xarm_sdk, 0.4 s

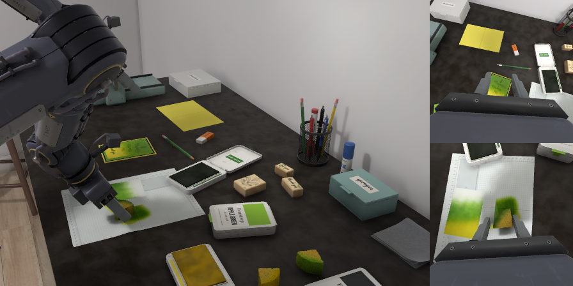R 447 112 16, 50 5 -87, 11 -99 0, 50. L 571 397 186, 62 12 -78, 18 -98 -1, 45. Camera 275 -697 581, 40 80 -45, 90 -44 0
right.set_servo_cartesian([446.8, 112.3, 16.5, 180.0, -30.0, 6.1])
right.set_gripper_position(386)
left.set_servo_cartesian([570.8, 397.1, 186.4, -179.5, -39.1, 10.3])
left.set_gripper_position(345)

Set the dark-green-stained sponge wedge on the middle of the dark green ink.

right.set_servo_cartesian([446.7, 112.6, 15.7, 179.9, -29.9, 6.2])
right.set_gripper_position(216)
left.set_servo_cartesian([570.7, 397.1, 186.5, -179.5, -39.1, 10.3])
